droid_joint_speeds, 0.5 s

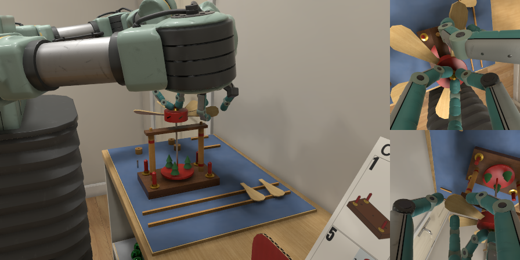R joints 97 39 -88 109 -113 76 70, 538 -74 225, 29 42 -86, -92 36 -14, 43, tips 0 -30 146, 25 14 146, -26 14 146. L joints 96 19 -80 106 -116 100 -17, 457 -32 234, 8 -28 -96, 25 -92 29, 8, tips 0 9 146, 12 -6 146, -12 -7 146. Torso joints 365. Base. Camera 179 -814 447, 37 87 -32, 92 -39 0

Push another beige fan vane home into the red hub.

[0.12, 0.03, -0.06, -0.25, 0.06, 0.27, 0.09, 0.70, 0.000, 0.000, 0.000, 0.000, 0.000, 0.000, 0.000, 0.002, 0.000, 0.00, 0.00, 0.00, 0.00, 0.00, 0.00, 0.00, 1.00, 0.000, 0.000, 0.000, 0.000, 0.000, 0.000, 0.000, 0.000, 0.000, 0.000, 0.000, 0.000, 0.000]
